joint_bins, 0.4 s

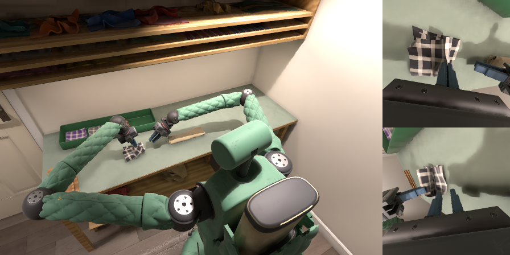R joints 95 27 -99 111 98 -35 -100, 670 185 59, 1 73 -68, -1 -68 -73, 21. L joints 98 67 -96 117 106 -75 -133, 672 298 72, -1 -33 -94, -3 -94 33, 2. Torso joints 455. Base. Camera -264 420 1045, 64 -36 -68, -45 -89 4

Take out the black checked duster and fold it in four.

143 144 127 137 141 97 122 56 135 107 117 132 98 100 148 0 128 128 128 128
